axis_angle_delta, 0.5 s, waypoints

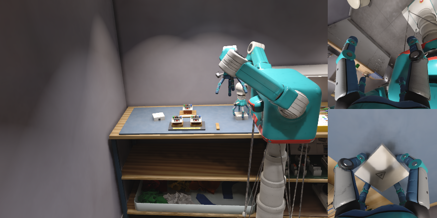R 116 -526 46, -1 1 -100, 8 -100 -1, 88, tips 0 -52 123, 48 0 123, 0 50 123, -50 0 123. L 271 60 426, 1 50 -87, -1 -87 -50, 126, tips 0 73 123, 73 0 123, 0 -73 123, -73 0 123. Base. Camera 446 1370 864, 13 -92 -37, -99 -11 -7

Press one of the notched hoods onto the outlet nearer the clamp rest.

right position: 0.2 0.0 1.7; gripper: 6.6; thumb: 0.0 2.8 -0.5; index: -3.7 0.0 -1.0; middle: 0.0 -3.8 -1.0; ring: 3.9 0.0 -1.0
left position: 0.0 0.0 0.0; rotation: 0.53 0.85 0.05 0.1
base: 0.0 0.0 0.0
